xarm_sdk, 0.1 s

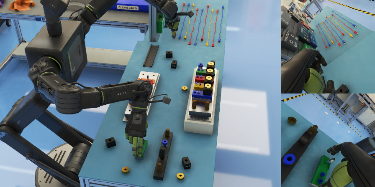R 476 -354 48, 0 1 -100, -3 -100 -1, 96, tips 15 -10 124, 24 103 125, 7 104 125, -10 40 66, -21 39 60. L 508 388 131, 0 3 -100, -3 -100 -3, 24, tips 17 -20 106, 16 -74 107, 7 -44 74, -10 -40 66, -21 -39 60. Base. Camera 722 -1368 1122, -18 77 -62, 98 21 -3
right.set_servo_cartesian([475.8, -353.8, 47.8, -179.5, -0.3, -1.6])
right.set_gripper_position(850)
right.move_thumb(15.1, -9.6, 123.6)
right.move_index(23.6, 103.4, 125.1)
right.move_middle(6.6, 103.7, 125.0)
right.move_ring(-9.8, 40.0, 66.2)
right.move_little(-21.4, 39.1, 59.6)
left.set_servo_cartesian([508.3, 387.7, 131.1, -178.4, 0.0, -1.8])
left.set_gripper_position(215)
left.move_thumb(16.7, -19.7, 106.1)
left.move_index(16.4, -74.1, 107.3)
left.move_middle(6.6, -43.8, 74.2)
left.move_ring(-9.7, -40.3, 65.7)
left.move_little(-21.4, -39.3, 59.8)
base.move(0.0, 0.0, 0.0)

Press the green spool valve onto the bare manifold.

right.set_servo_cartesian([476.3, -353.1, 24.6, -179.5, -0.4, -1.6])
right.set_gripper_position(582)
right.move_thumb(15.0, 4.9, 124.2)
right.move_index(23.6, 91.4, 125.1)
right.move_middle(6.6, 90.7, 125.0)
right.move_ring(-9.9, 40.0, 65.9)
right.move_little(-21.2, 39.1, 59.8)
left.set_servo_cartesian([508.3, 387.7, 131.2, -178.5, 0.0, -1.8])
left.move_thumb(16.8, -19.7, 106.1)
left.move_index(16.3, -74.0, 107.3)
left.move_middle(6.6, -43.8, 73.7)
left.move_ring(-9.8, -40.3, 65.5)
left.move_little(-21.0, -39.4, 59.2)
